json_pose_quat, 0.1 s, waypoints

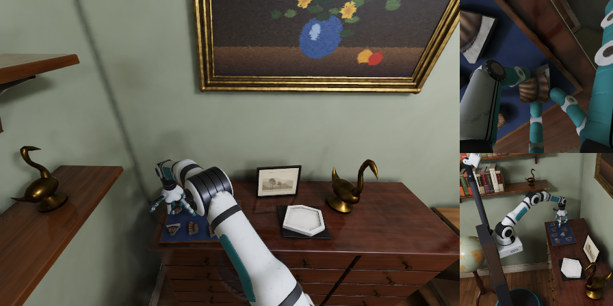R 716 225 43, 0 0 -100, 91 -41 0, 40, tips 0 -27 146, 106 -35 135, 16 23 146, -17 24 146, -106 -35 135. Base. Camera 29 162 813, 78 -26 -57, -31 -95 0
{"arm": {"position": [0.716, 0.225, 0.043], "rotation": [0.001, -0.840, -0.542, 0.000], "gripper": 0.040, "thumb": [0.000, -0.027, 0.146], "index": [0.106, -0.035, 0.135], "middle": [0.016, 0.023, 0.146], "ring": [-0.017, 0.024, 0.146], "little": [-0.106, -0.035, 0.135]}, "base": [0.000, 0.000, 0.000]}

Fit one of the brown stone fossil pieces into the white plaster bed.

{"arm": {"position": [0.694, 0.180, 0.081], "rotation": [0.000, -0.798, -0.602, 0.000], "gripper": 0.026, "thumb": [0.000, -0.017, 0.142], "index": [0.099, -0.032, 0.140], "middle": [0.011, 0.015, 0.142], "ring": [-0.013, 0.017, 0.142], "little": [-0.097, -0.032, 0.142]}}
